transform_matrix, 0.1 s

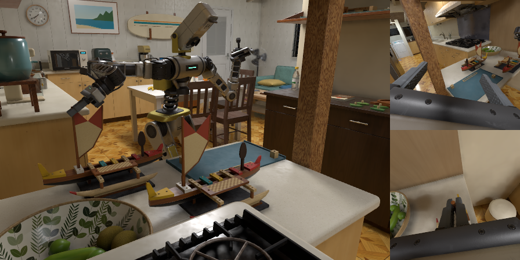R 115 -763 1042, -32 -76 -57, -92 39 -1, 6. L 310 241 1210, 57 -82 -7, -77 -50 -38, 110. Base. Camera 1042 -1322 1276, -54 79 -29, 82 57 0
right matrix: -0.223 -0.922 -0.316 0.115 -0.520 0.386 -0.762 -0.763 0.825 -0.005 -0.566 1.042; gripper: 0.006
left matrix: -0.281 -0.774 0.567 0.310 -0.269 -0.504 -0.821 0.241 0.921 -0.383 -0.066 1.210; gripper: 0.110
base: 0.000 0.000 0.000

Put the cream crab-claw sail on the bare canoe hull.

right matrix: -0.224 -0.922 -0.315 0.115 -0.531 0.387 -0.754 -0.766 0.817 -0.002 -0.577 1.038; gripper: 0.000
left matrix: -0.280 -0.775 0.567 0.311 -0.272 -0.503 -0.821 0.238 0.921 -0.384 -0.070 1.211
